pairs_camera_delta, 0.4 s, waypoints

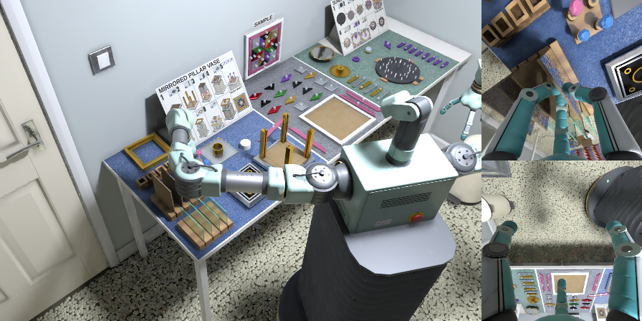R 821 -142 1612, 0 69 73, -98 15 -15, 142, tips 0 -82 147, 71 41 147, -71 41 147. L -205 29 1631, -1 69 73, 74 -49 47, 0, tips 0 11 146, 6 -4 145, -5 -4 145. Base. Camera 1329, 1 -68 -73

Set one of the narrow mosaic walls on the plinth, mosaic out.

R: position x=+0 y=+0 z=+0 rotation rx=+0.1 ry=+0.0 rz=+0.0 thumb thumb_x=+0 thumb_y=+0 thumb_z=+0 middle middle_x=+0 middle_y=+0 middle_z=+0 | L: position x=+0 y=-39 z=-42 grip=+3 thumb thumb_x=+0 thumb_y=-15 thumb_z=-8 index index_x=-16 index_y=+10 index_z=-12 middle middle_x=+18 middle_y=+11 middle_z=-14 | base forward=+0 left=+0 turn_left=+0.0
